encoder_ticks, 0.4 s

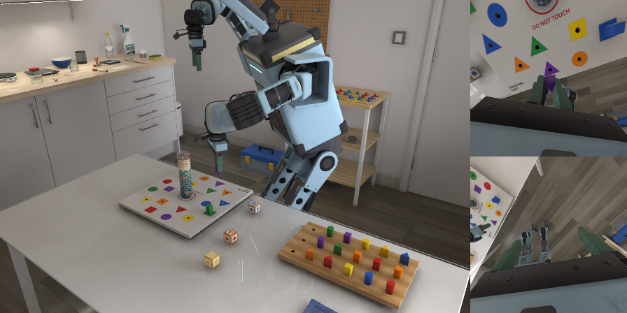R joints 1 136 44 122 -47 79 -127, 361 -237 425, 0 0 -100, 0 -100 0, 110. L joints 109 40 -114 126 72 -71 93, 354 162 96, 0 0 -100, 8 -100 0, 20. Torso joints 447. Base. Camera 615 1527 778, -21 -88 -42, -97 24 -1
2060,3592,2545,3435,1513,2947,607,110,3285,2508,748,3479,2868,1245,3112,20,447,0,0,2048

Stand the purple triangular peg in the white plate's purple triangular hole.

2060,3592,2545,3434,1513,2947,607,110,3269,2502,743,3466,2851,1253,3112,0,447,0,0,2048
